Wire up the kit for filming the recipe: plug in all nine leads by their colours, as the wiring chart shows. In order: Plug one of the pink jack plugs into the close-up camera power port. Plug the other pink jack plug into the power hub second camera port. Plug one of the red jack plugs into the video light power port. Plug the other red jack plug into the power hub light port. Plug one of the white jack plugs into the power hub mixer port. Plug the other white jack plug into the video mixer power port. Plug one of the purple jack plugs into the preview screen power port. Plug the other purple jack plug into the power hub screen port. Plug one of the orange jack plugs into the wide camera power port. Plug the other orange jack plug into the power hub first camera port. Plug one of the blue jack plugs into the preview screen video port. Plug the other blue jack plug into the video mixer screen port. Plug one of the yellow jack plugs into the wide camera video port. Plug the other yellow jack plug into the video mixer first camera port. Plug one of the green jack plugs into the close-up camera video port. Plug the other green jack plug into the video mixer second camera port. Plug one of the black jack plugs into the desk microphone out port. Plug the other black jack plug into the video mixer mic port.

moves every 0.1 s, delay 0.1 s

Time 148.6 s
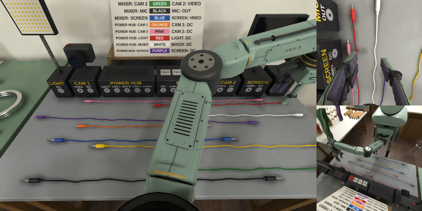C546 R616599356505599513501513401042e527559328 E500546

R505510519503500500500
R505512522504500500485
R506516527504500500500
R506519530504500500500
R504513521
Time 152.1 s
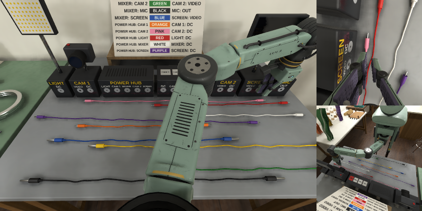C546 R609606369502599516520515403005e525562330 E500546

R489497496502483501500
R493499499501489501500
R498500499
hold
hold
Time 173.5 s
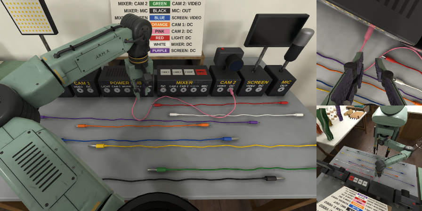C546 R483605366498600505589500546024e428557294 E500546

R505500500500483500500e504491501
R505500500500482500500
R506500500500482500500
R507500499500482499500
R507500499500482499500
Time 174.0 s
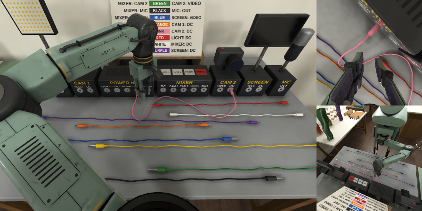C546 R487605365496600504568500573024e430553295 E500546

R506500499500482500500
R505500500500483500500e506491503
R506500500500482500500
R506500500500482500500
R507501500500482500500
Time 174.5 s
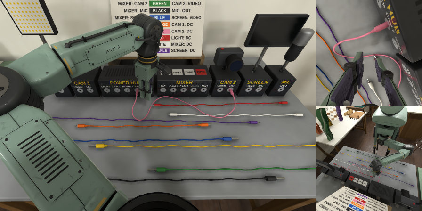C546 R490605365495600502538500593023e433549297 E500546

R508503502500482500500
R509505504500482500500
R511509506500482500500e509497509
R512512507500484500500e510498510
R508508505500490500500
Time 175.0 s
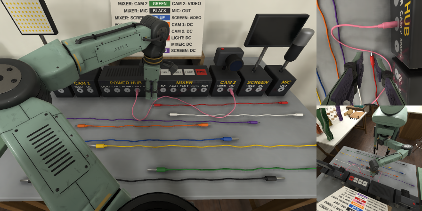C546 R495608367495600501508500600024e436548300 E500546

R503503502
hold
R500500500
R501502500
R508510500
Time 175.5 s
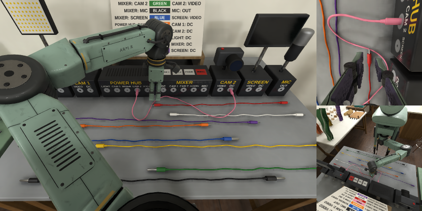C546 R497610368495600500499500600024e438548302 E500546

R515518500
R514521500500501500500
R507521500
R503519500
R501517500
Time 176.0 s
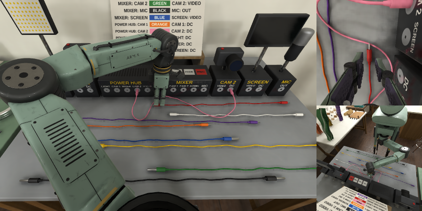C546 R502618368495600500500500600024e439552306 E500546

R500511499e499502500
R500503500
hold
R500500500500500500476
hold
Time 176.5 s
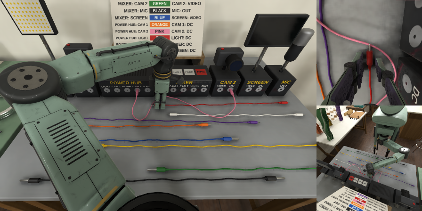C546 R502623368495600500500500600024e439554306 E500546

hold
hold
hold
hold
hold
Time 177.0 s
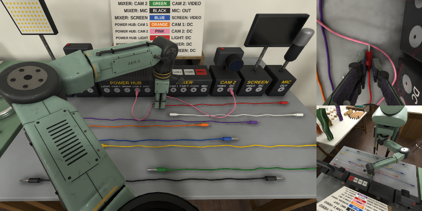C546 R502623368495600500500500600011e439554306 E500546

hold
hold
hold
R499484500
R498469500500502500500
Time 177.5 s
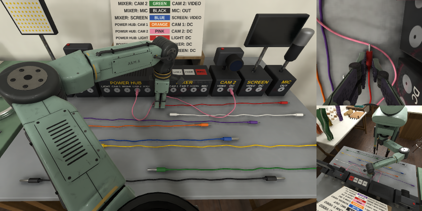C546 R502622368495600500500500600010e439553306 E500546

R493464497499507500500
R485467495498513500500e495487488
R474477495497517500500
R465486496497518500500
R456493498497518501500
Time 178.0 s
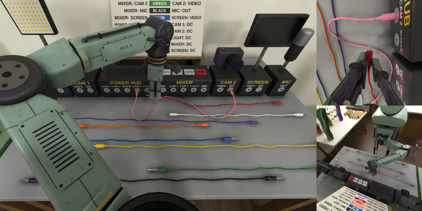C546 R495607366495600499517502599010e437548301 E500546

R452497498498518501500e483505481
R449499498498518502500e483504479
R447500499498518502500e484505479
R446501499498519502500e486507482
R446501499498519502500e487506482
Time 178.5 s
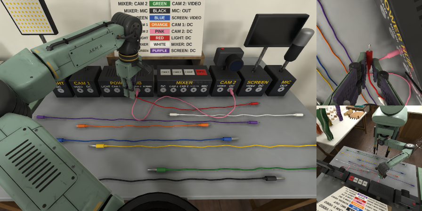C546 R470605365493600497548506587010e427552290 E500546

R446500499498519502500e489505483
R447500499498518502500e490505484
R447500499498518502500e491505485
R447500499499519503500e492504486
R446500499499519503500e493504487
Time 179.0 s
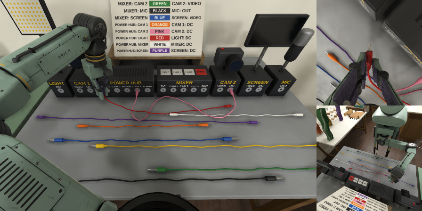C546 R441605365489599497574510566010e421555281 E500546

R447499499499518503500e494504488
R447500500499518503500e495504489
R448501500499518503500e496504491
R451502501499518503500e497504494
R455505503500518503500e497506497
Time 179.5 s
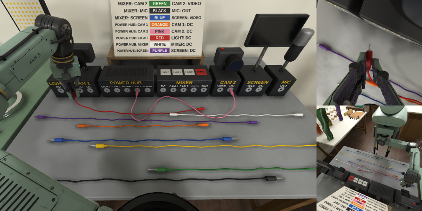C546 R410605365484599499593515534010e418558275 E500546

R462509506500517503500e498508500
R467512509500516502500e500507504
R476515512500514502500e501509507
R483516512500512502500
R491511509501507502500
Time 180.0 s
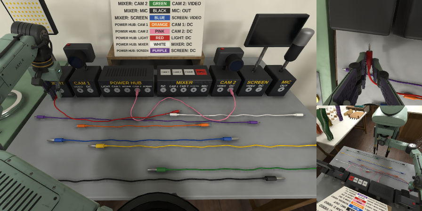C546 R393611369481598504598518506010e418563278 E500546

hold
hold
R501500500
hold
hold
R500500503
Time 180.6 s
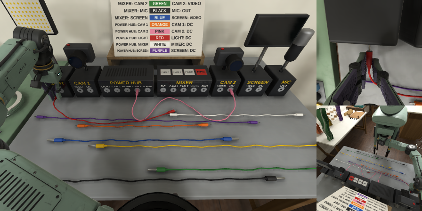C546 R391613370480598505598520503010e418563278 E500546

R499500506
R500500507
R500500507
R500500507
R500500509
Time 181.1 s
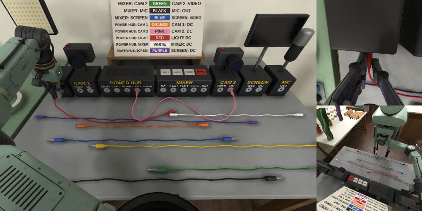C546 R391613373480598505598520503010e419564281 E500546

R500500511
R500500512
hold
hold
hold
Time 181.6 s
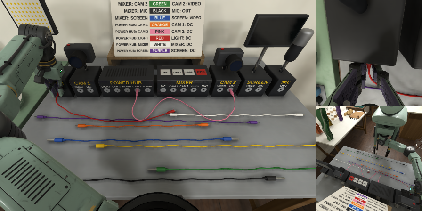C546 R391613376480598504598519503010e421564286 E500546

R500500502
R501500499
R501500498
R501500499500501500500
hold
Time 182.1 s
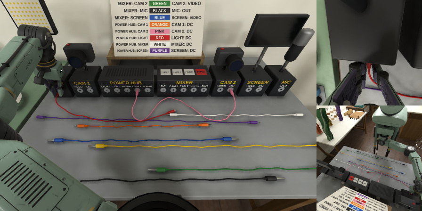C546 R391613375480598505598520503010e420564284 E500546

hold
R501499499500500500510
hold
hold
hold
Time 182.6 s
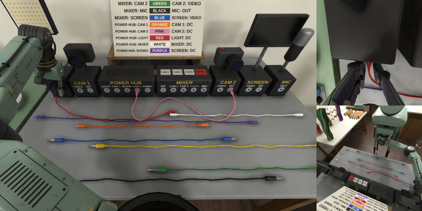C546 R391613375480598505598520503018e420564284 E500546

hold
hold
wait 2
R505488489500504499503
R512477479500509498500e492486475
R526478476500513498500e491485470
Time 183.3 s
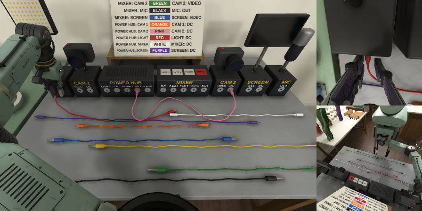C546 R393610372481598506598519499022e419563282 E500546

R541488480499515497500e492492473
R551496487499515497500e494498482
R554499492499514497500e497499491
R556500495498514497500e500499498
R555500497498513497500e501500503
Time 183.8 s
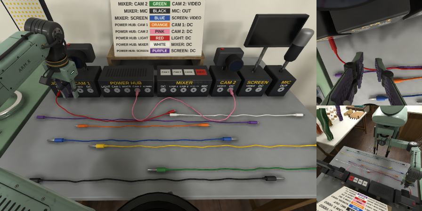C546 R416605365486599510595516474024e416559270 E500546

R556501498499513497500e502500506
R556501497499513497500e503499509
R557500497498513497500e504500512
R555500498498512497500e505500515
R554501498498512498500e506500516
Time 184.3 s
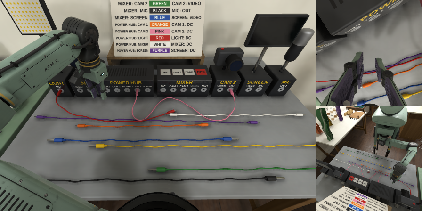C546 R445605363493599510587511452024e417558273 E500546

R554500497499512498500e507500518
R555500497499513498500e509500521
R555500497498513497500e511499523
R555500498498512498500e513499525
R555500498498512498500e515499527
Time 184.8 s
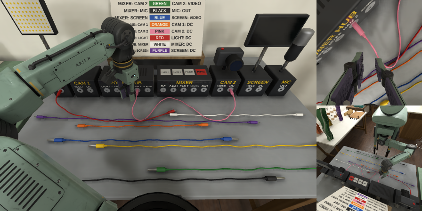C546 R477605361498600508572507431024e423558286 E500546

R554500497498513498500e517499528
R553500497498513498500e518500528
R552502497499513498500e521501529
R550505497498513498500e521501527
R546510497498515498500
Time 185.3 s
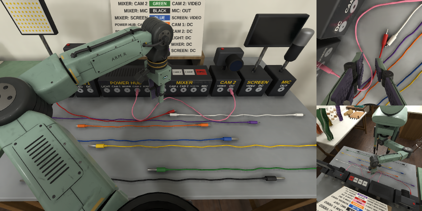C546 R506606360502600504554503416024e434557302 E500546

R538513497498515498500
R524510498498510499500
hold
hold
hold
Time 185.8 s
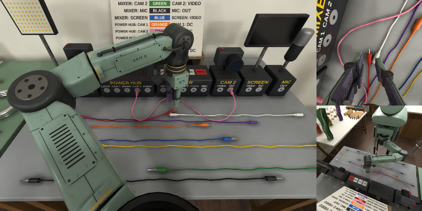C546 R516610359504600501541500409024e439560309 E500546

R507510505501501499500
R512520509
R511523509
R506521505e504506505
R502519501
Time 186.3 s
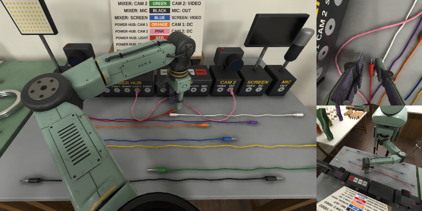C546 R520618362505600502541500409024e442564312 E500546

R498516499
R493510497
R488503495
R486500494
R486500494
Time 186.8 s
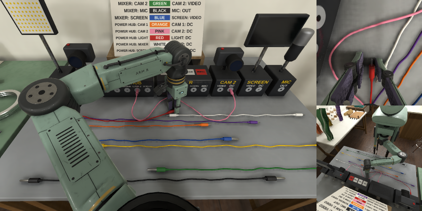C546 R516623360505600502541500409024e438567309 E500546

R486500494
R487500494
R492500496
hold
hold
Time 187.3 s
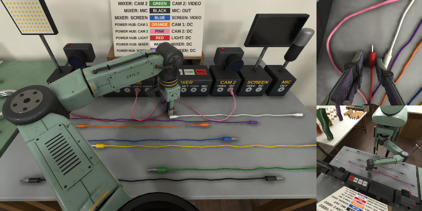C546 R511623358505600503541500409024e434567305 E500546

hold
R500500500500500500476
hold
hold
hold
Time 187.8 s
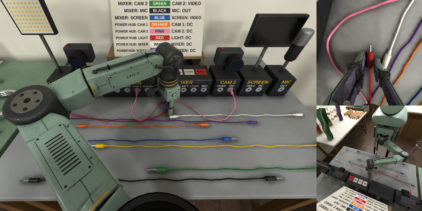C546 R511623358505600502541500409012e434567305 E500546

hold
hold
hold
hold
hold
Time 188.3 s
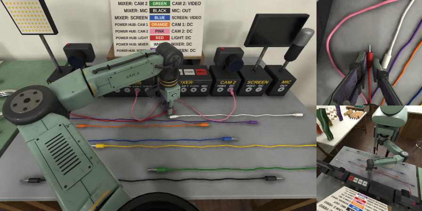C546 R511623358505600502541500409011e434567305 E500546

hold
R500484500500496500500e502488499
R498469500500492500500e502481497
R489461502500490500500e498479492
R478464503499488500500e493481486
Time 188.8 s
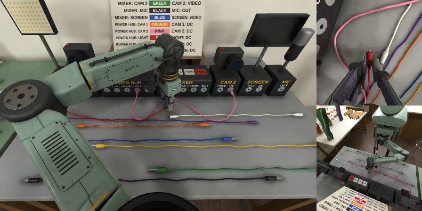C546 R510614358505600503547501412011e434563305 E500546

R467475504499485500500
R460487504500483500500
R456496505500482500500
R457499505500482500500e485498477
R459500504500482500500e487496478
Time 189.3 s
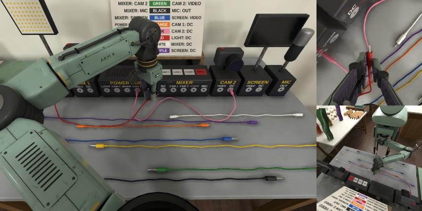C546 R491605360504600504571499429011e428559295 E500546

R459500504500482501500
R458500504500481501500
R459501504500482500500
R458500504500482500500e492498482
R458500504500482500500e493497483
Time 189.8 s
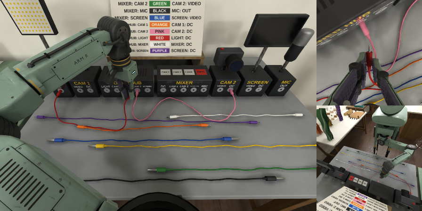C546 R469605363503600505590499457011e421559284 E500546

R459501505500481501500e495498487
R461505507500482501500e496501491
R463509509500483501500e497503495
R469512512501485500500e498505500
R477516513501487500500
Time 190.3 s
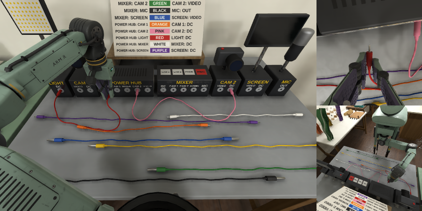C546 R448608366501600505599500488011e419558278 E500546

R483517513500490501500
R492511508500495501500
R498503503
hold
hold
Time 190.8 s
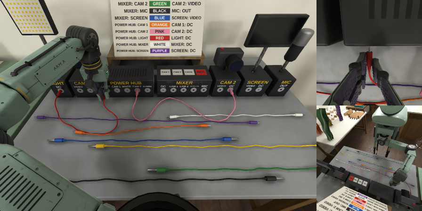C546 R442613371500600506600500500011e419562281 E500546

hold
R500500503500499500500
R500499506
R500500507500499500500
R500500507
R500500507
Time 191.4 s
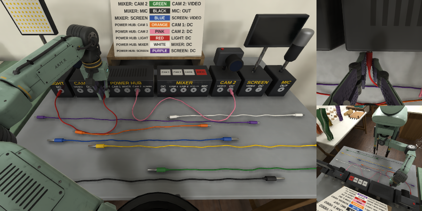C546 R442613373500600505600500502011e420562283 E500546

R500500509
R500500511
R500500512
hold
R500500506
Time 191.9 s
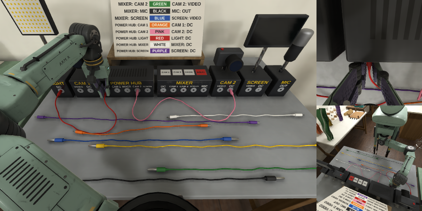C546 R442613376500600504600500501011e422562287 E500546

R500500506
hold
hold
R500500502
R500500499
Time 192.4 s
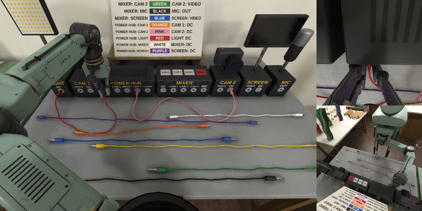C546 R442613376500600504600500501011e422562287 E500546

R500500498
Re500496498
hold
hold
R500500499500500500510
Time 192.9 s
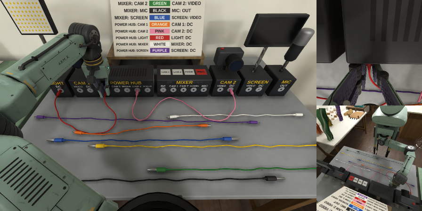C546 R442613376500600506600500502011e421561285 E500546

hold
hold
hold
hold
hold
R505487490500495500500
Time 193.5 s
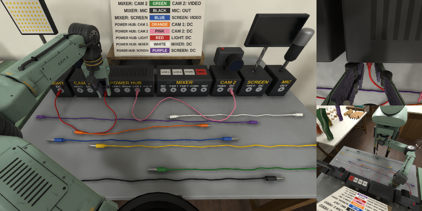C546 R442613376500600506600500502021e421561285 E500546

R510477480500489500500
R515479476500484500503
R520489479499482500500
R525496484499481500500e501487493
R528497488500481499500e503487498
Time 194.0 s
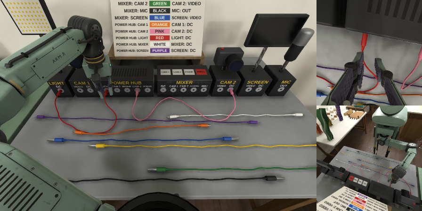C546 R448606367498600506598500522024e420556279 E500546

R530498490500480499500e505489503
R531500492499481499500e506491506
R532501493499481500500e507491508
R531500494500481500500
R532500493500480499500e505502512
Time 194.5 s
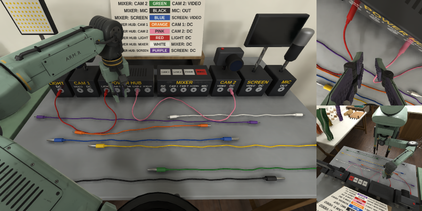C546 R464605362497600505584500555024e422550280 E500546

R532500493500480499500e505505514
R532500493500480500500
R532500493500481500500
R532500493500481499500
R531500494500481499500e509504517
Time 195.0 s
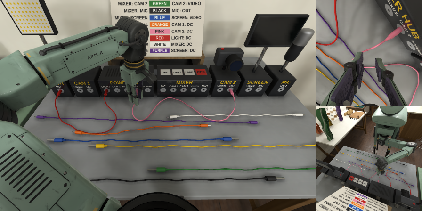C546 R481605358495600504559500581024e426549287 E500546

R532500493500481500500e509506518
R532501493500480500500e512499517
R531500493500480500500e513496516
R531501493499481499500e512505519
R530503494500481499500e512506518
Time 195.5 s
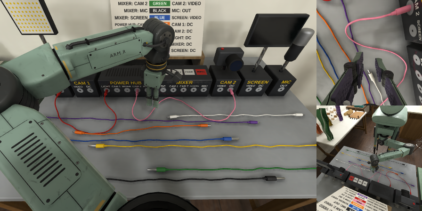C546 R498605354494600502526500597024e432548295 E500546

R527506494500481500500
R525509493500480500500
R521511494500482499500
R513508496500489499500
hold
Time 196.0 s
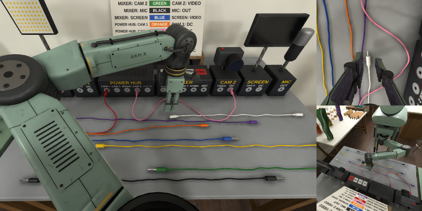C546 R513609351495600499489500599024e439548304 E500546

R500500500
R499500500500500500500
hold
R501502500
R508510501
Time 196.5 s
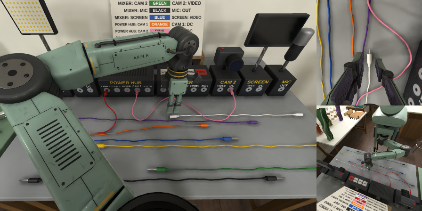C546 R513610351495600499488500599024e439548304 E500546

R515518502
R513521502
R508520501e504506507
R503519500e501506504
R501517500e498507502
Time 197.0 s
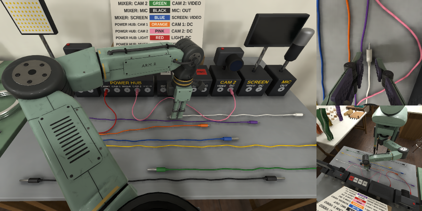C546 R518619351495600499488500599024e442552308 E500546

R500511500e498505501
hold
hold
R500503500500501500476
hold
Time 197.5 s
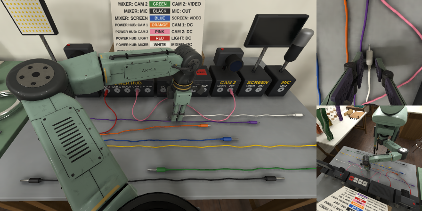C546 R518622351495600499488500599024e442554309 E500546

hold
hold
hold
hold
hold
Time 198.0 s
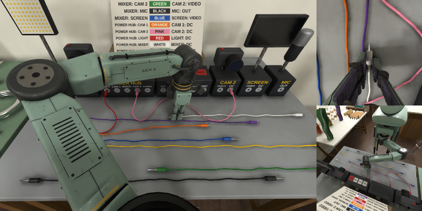C546 R518623351495600499489500599011e442554309 E500546

hold
hold
hold
R499487501501505500500
R497471501501510500500
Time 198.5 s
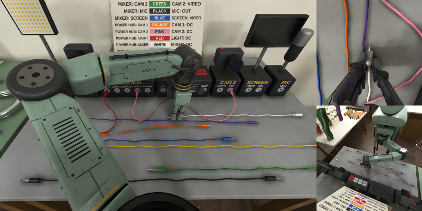C546 R518621351495600500492500600010e442553308 E500546

R491462503500514500500
R483463506500515501500
R478474507499517501500e491494488
R477488507499517500500e490500489
R477495507500518500500
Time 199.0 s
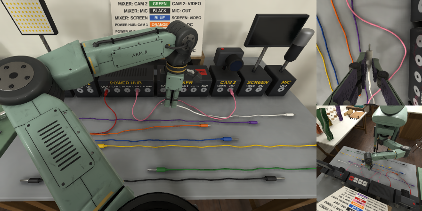C546 R511606353495600501517500599010e439550304 E500546

R478499506500518500500
R479500505500518500500
R479500506500518500500
R479500506500518501500
R479501506500519501500
